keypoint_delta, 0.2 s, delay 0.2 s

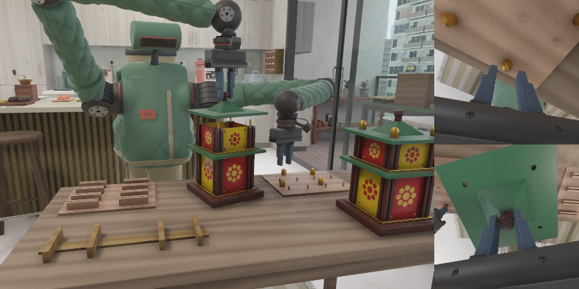R 24 52 894, 0 100 -1, -87 0 -50, 22. L 240 297 1057, 0 100 0, -87 0 -49, 29. Camera 1115, 0 22 98, 100 -1 0

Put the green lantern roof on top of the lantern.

R500514500480500490519500512 L500517500
